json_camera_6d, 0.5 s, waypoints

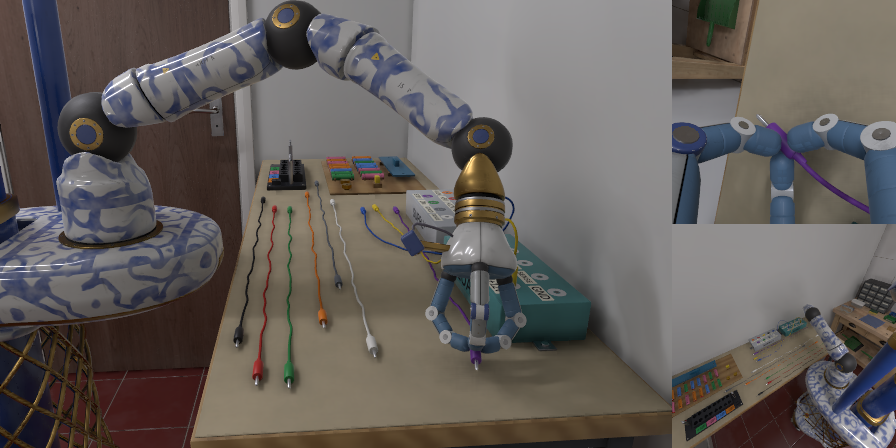R 160 147 615, -9 97 -23, 18 24 95, 9, tips 0 -11 130, 11 5 132, -12 5 132. Base. Camera 1215, 0 -95 -31
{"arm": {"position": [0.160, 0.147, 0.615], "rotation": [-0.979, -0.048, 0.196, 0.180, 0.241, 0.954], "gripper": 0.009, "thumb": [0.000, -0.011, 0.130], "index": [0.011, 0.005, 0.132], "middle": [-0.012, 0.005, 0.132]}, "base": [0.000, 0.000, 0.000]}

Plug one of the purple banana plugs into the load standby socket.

{"arm": {"position": [0.187, 0.037, 0.627], "rotation": [-0.840, 0.009, 0.542, 0.542, -0.033, 0.840], "gripper": 0.000, "thumb": [0.000, -0.011, 0.130], "index": [0.003, 0.003, 0.126], "middle": [-0.005, 0.003, 0.127]}, "base": [0.000, 0.000, 0.000]}
